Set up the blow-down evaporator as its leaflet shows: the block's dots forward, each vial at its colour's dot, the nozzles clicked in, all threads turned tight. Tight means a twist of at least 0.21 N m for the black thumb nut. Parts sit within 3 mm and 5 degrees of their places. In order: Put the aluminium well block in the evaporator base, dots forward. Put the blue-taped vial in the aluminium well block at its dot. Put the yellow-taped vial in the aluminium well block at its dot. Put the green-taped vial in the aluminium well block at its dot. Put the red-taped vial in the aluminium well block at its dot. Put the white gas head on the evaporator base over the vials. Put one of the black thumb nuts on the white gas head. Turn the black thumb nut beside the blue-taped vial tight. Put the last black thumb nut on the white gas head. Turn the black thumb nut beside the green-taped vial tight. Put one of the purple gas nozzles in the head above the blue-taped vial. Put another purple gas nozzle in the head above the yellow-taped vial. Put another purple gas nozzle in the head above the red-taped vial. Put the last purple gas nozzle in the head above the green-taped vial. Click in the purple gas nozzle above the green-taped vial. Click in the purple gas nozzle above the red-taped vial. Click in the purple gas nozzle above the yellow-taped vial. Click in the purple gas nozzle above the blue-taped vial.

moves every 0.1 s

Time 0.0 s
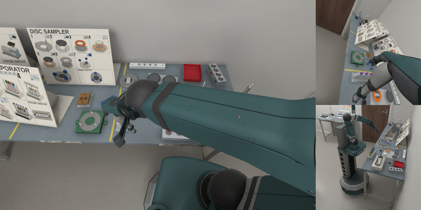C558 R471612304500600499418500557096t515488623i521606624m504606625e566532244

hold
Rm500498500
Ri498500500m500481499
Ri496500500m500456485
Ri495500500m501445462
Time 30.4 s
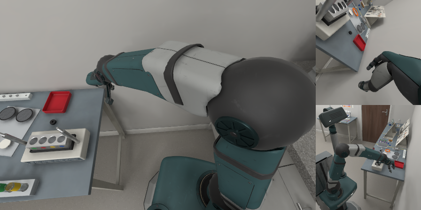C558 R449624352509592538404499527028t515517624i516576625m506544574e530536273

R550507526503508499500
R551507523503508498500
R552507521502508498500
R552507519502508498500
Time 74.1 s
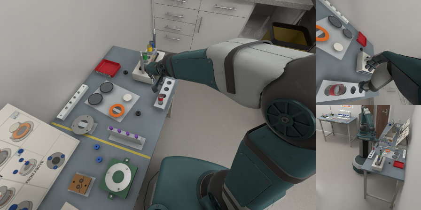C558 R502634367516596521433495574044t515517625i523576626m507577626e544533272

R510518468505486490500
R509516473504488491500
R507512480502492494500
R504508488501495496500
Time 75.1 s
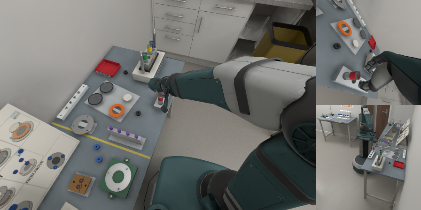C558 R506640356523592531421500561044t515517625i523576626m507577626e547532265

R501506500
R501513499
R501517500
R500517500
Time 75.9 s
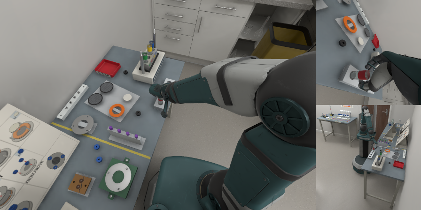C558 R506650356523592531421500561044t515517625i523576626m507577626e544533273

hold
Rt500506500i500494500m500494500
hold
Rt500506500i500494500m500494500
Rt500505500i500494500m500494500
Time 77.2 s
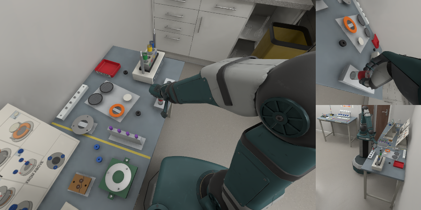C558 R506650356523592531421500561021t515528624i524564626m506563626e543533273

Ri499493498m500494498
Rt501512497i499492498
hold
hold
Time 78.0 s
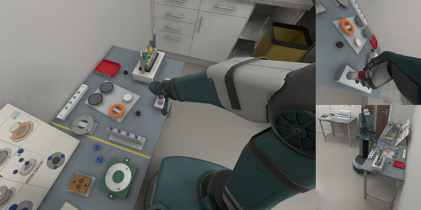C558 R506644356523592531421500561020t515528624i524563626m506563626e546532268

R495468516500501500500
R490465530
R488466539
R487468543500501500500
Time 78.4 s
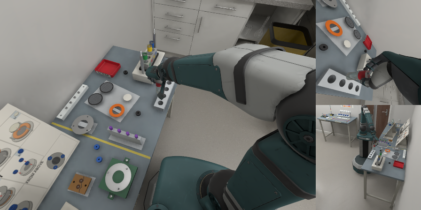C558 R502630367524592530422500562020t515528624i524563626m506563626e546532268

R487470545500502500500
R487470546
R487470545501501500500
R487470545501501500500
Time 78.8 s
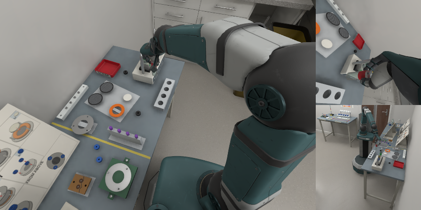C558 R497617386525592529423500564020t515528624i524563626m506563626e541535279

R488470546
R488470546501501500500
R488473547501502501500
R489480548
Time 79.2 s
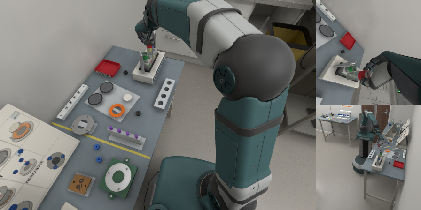C558 R491605405525592529424500565020t515528624i524563626m506563626e536542293

R490501545501501500500
R492522538
R495534523
R498535510
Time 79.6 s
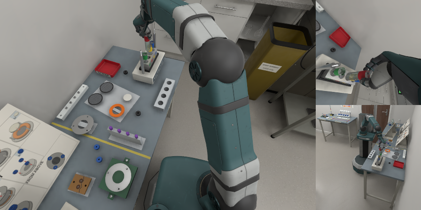C559 R488611420526592528425501566020t515528624i524563626m506563626e531553307

R499526502
R500515500
R500506499
R500501499
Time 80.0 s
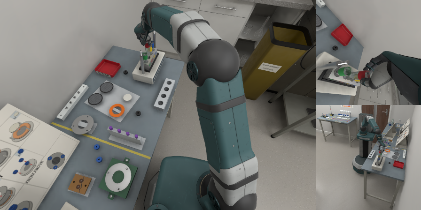C558 R488619421525592529425500566020t515528624i524563626m506563626e531555308

hold
hold
hold
R500503500500502502500
R499508501500503503500
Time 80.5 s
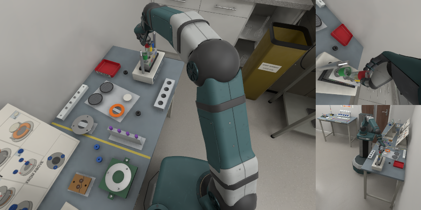C558 R487620421525592529425499567020t515528624i524563626m506563626e531554308

R499513501500502502500
R500516500
R500518499
R500519500
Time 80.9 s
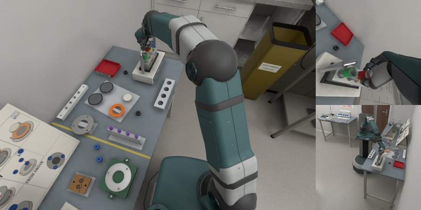C558 R487626421524593529427498568020t515528624i524563626m506563626e530556309

R500517500
R500515500
R500509499
hold
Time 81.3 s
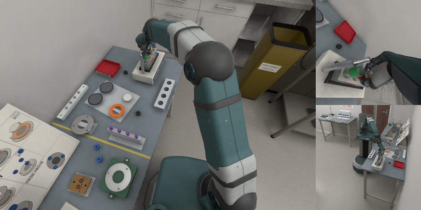C558 R487632421524593529427498568020t515528624i524563626m506563626e530557310

hold
Rt500509498i499494498m500495498
Rt500503499i500498499m500498499
Rt500499500i500501500m500501500
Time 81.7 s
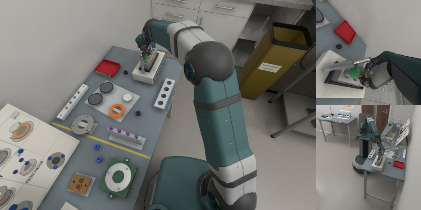C558 R487632421524593529427498568021t515527624i524563625m507563625e530557310

Rt500497500i500504500m500504500
Rt500496500i500506500m500505500
Rt501491500i500510500m500510500
Rt501495500i500507500m500507500
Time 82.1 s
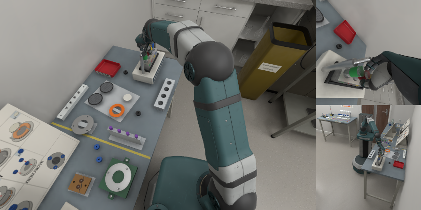C558 R487632421524593529427498568032t515522624i524570625m507569626e530557310

hold
hold
hold
R500498500
R500491500
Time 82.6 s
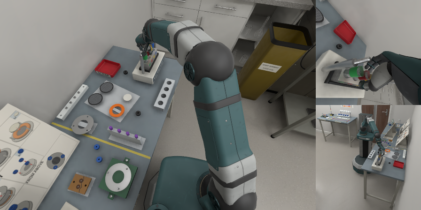C558 R487632421524593529427498568039t515520624i524574625m507574626e530557310

R500482500t500498500i500503500m500503500
R499473500
R494470498i500502500
R478477494500498501500
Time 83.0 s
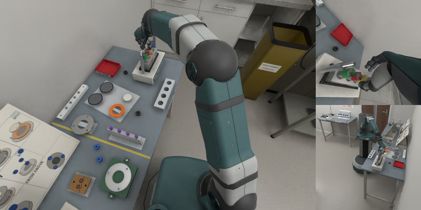C558 R486622421523593529426497568043t515518624i524576626m507576626e530555308

R462488490501496502500t500499500
R454502487501495503500
R452513484501495503500
R452518482501494503500
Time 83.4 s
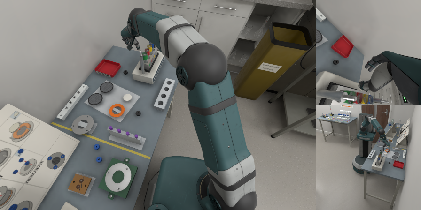C558 R469622416518593531422494563044t515517624i524576626m507576626e524556307

R452519481500494503500
R452518479500495503500
R453518478500495503500
R454518477501495503500
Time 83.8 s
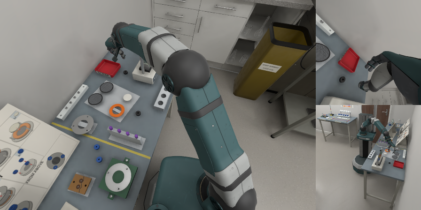C558 R449629407512594532418491556044t515517624i524576626m507576626e517560306

R454518475501495504500
R455518474500495503500
R456518472500494503500
R457518471500494503500
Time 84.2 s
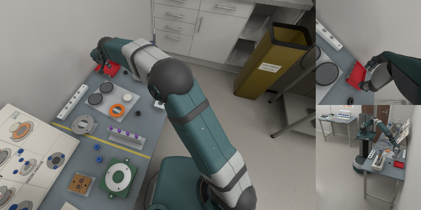C558 R430637397505594533414487549044t515517624i524576626m507576626e509563304

R457517470500495504500
R458517469500495504500
R459518468500494503500
R460518467499494503500
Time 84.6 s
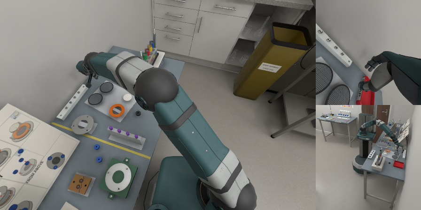C558 R412645384498594533411483542044t515517624i524576626m507576626e501568301

R461517466499495503500
R462517464499495503500
R464517464499495503500
R468514467500495503500
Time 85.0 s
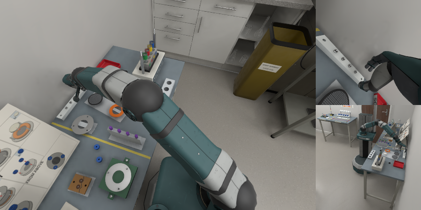C558 R396652370491595531409480536044t515517624i524576626m507576626e494573298

R474512472500496503500
R483508480500497502500
R491505488
R495502494
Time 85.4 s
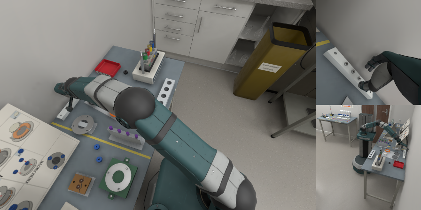C558 R389656361488594531408478531044t515517624i524576626m507576626e490576295

hold
hold
hold
hold
R497508501500500500500
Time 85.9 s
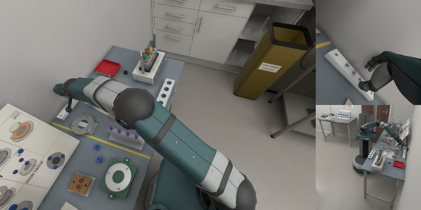C558 R388656361487594531408477531044t515517624i524576626m507576626e490576295

R495517501
R495522501
R497521501499500500500
R499518500498500498500
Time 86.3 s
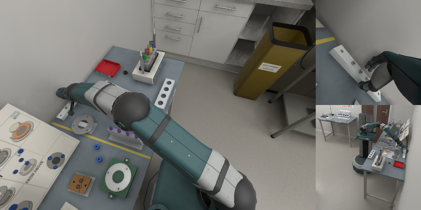C558 R386665361487595530408478532043t515517624i524576626m507575626e487582296

R500514500497500495500
R501510500494500490500
R502506501492500487500
R502504501493499488500m500503500
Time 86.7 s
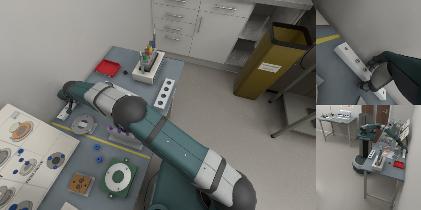C558 R387668360500598522406492533043t515517624i524576626m506574625e485587297

R501503501495499491500m500504499
R501501501497500494500t500505500i500495500m500500499
Rm500501500
R500502502499500498500t500505500i500495500
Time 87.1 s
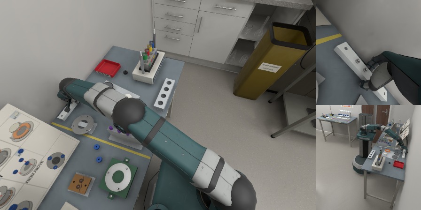C558 R388669360505598519405498532036t515521624i524572626m506572625e484591298

R500501501t500504500i500494500
Rt500504500i500499500
Rt500504500
Rt500501500
Rt500506498i499495499m500497499
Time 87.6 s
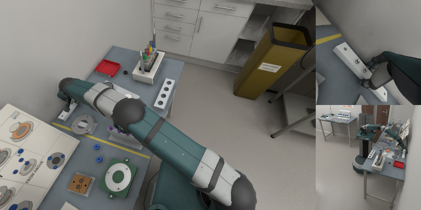C558 R388669360505598519405499532032t515525625i524571626m506572625e484591298

Rt501514496i499490498m500493498
Rt502520494i499488497m500491497
Ri499488497m500493498
Rm500493498
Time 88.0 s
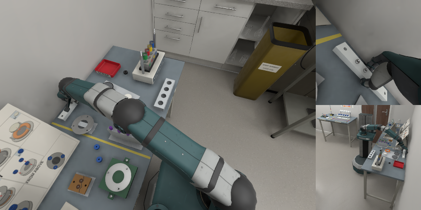C558 R388669360506598519405499532027t515527624i524569625m507570624e484592298

Ri498488497
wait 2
R501493500
R502484500
R505473496
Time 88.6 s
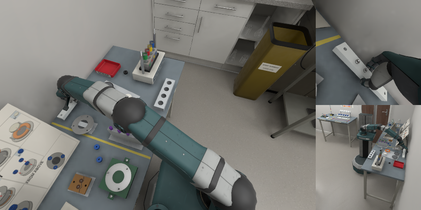C558 R388665360506598519405500532027t515527624i524568625m507569624e485590298

R510466490
R517464481500499500500
R524466475
R528468472500499499500
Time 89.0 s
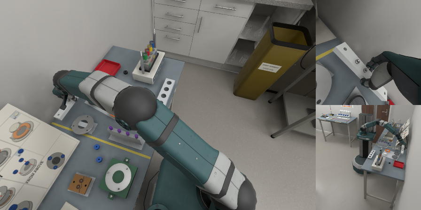C558 R396651352505598519405499531027t515527624i524568625m507569624e491572293

R529469471500499499500
R529469471500498499500
R528470472
R524474476
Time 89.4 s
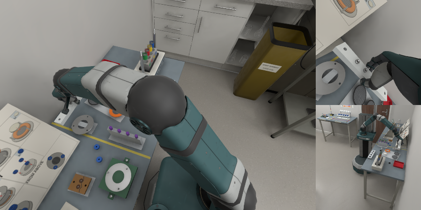C558 R408638340505598519404499529027t515527624i524568625m507569624e503554284

R519480482
R512486488499500499500
R507492493
R503496497
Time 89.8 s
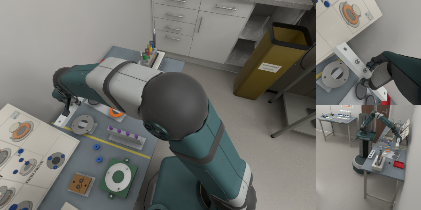C558 R413633336505598518404500529027t515527624i524568625m507569624e509548280

hold
hold
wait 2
B505500499
B513500497
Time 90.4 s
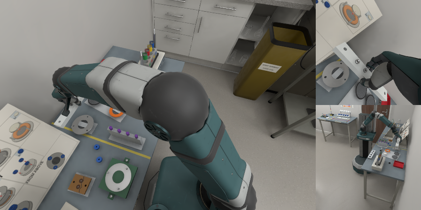C558 R413633336506598518404500529027t515527624i524568625m507569624e509548280

B523500495
B531500492
B540500490
B548499488
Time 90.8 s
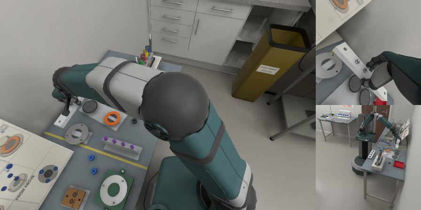C558 R413633336506598518404500529027t515527624i524568625m507569624e509548280

B555499487
B560499487
B565499487
B568499485
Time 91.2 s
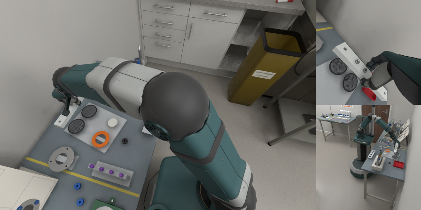C558 R413633336506598518404500529027t515527624i524568625m507569624e509548280

B571499484
B572499484
B572499484
B570499484
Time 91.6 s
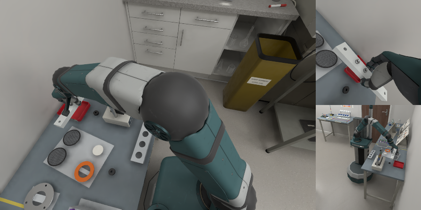C558 R413633336506598518404500529027t515527624i524568625m507569624e509548279

B567499485
B563499486
B558499487
B552499488
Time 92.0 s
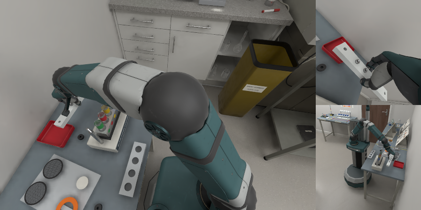C558 R413633336506598518404500529027t515527624i524568625m507569624e509548279

B544499491
R500499499501500500500 B536500493
B528500495
B519500495
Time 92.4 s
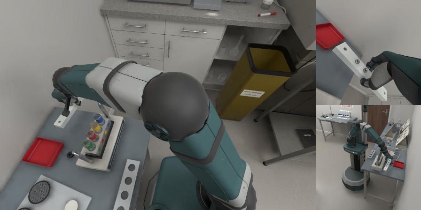C558 R413633336505598518404500528027t515527624i524568625m507569624e509548279

B509500497
hold
hold
hold
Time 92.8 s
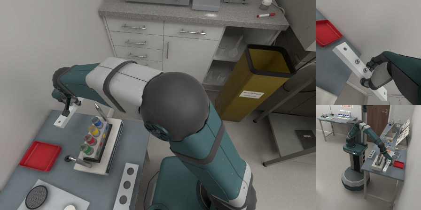C558 R413633336506598519404500528027t515527624i524568625m507569624e509548280

R501500501500500500500
hold
hold
hold
R504493494
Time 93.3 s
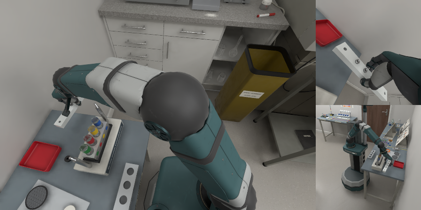C558 R413633336506598519404500528027t515527624i524568625m507569624e509548279

R508485487500499500500
R514475478500498500500
R518468472500497500500
R521464470500497501500
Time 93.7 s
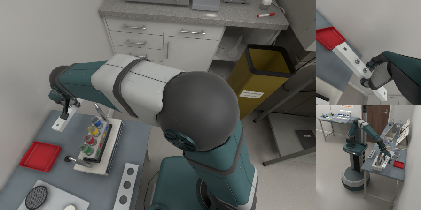C558 R418624328505598519403500526027t515527624i524568625m507569624e517541273

R522463469500497501500
R522464469500497500500
R523466468499497500500
R527475466499497500500
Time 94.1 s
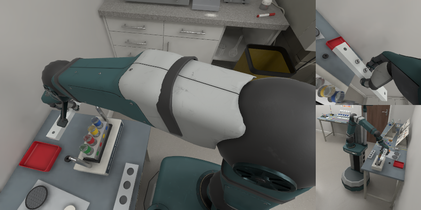C558 R428610315503598519402498522027t515527624i524568625m507569624e531534264

R529485463500496500500
R525498467500496500500
R518507474499497500500
R511509484
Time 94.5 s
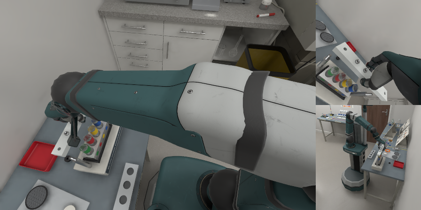C558 R438608302501598519401498517027t515527624i524568625m507569624e544531257

R506506491500499500500
hold
hold
R500500499500500499500
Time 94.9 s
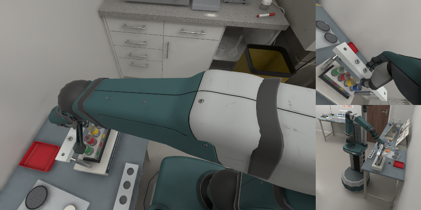C558 R439609300501598519401498516027t515527624i524568625m507569624e546531256

hold
hold
R500499500500500500500
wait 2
R500504500
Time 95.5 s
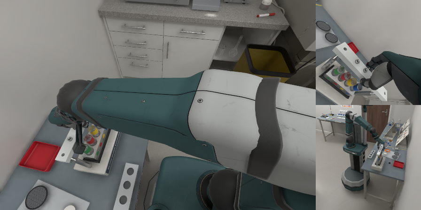C558 R439609299501598519401498516027t515527624i524568625m507569624e546531256

R501509500
R501511500
R500510500
R500509500
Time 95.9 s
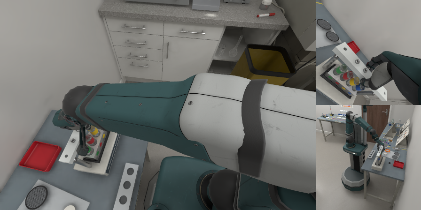C558 R440614299501598519401498516027t515527624i524568625m507569624e545531257

R500507500
R500504500
hold
hold
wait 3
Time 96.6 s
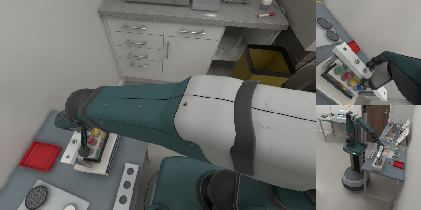C558 R439616299501598519401498516027t515527624i524568625m507569624e544531257

R501505500
R501511500
R500514500
R500513500
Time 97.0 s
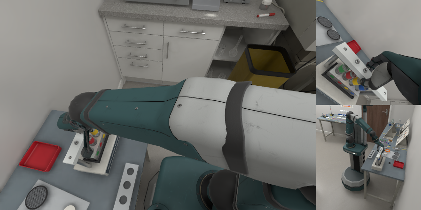C558 R440620300501598519401498516027t515527624i524568625m507569624e542531258

R500508500
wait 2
Rt502509498i500494499m499497499
Rt501500500i500500501m500499500
Rt500498500i500502500m500502500
Rt500496500i500504500m500504500
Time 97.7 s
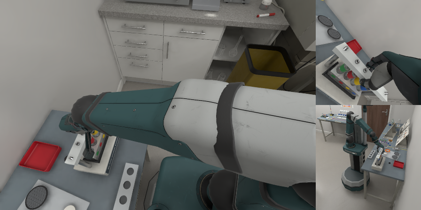C558 R439621300501598519401498516030t515525624i524570626m506570624e541532258

Rt500493500i500507499m500507500
Rt500493501m500506501
Rm500503501
Rt500498500
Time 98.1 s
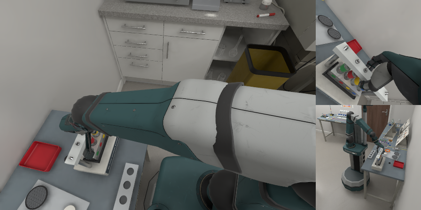C558 R440622300501598519401498516044t515518625i524576625m506577625e541532258

R500495500
R500487500
R499479503
R497473509502500500500
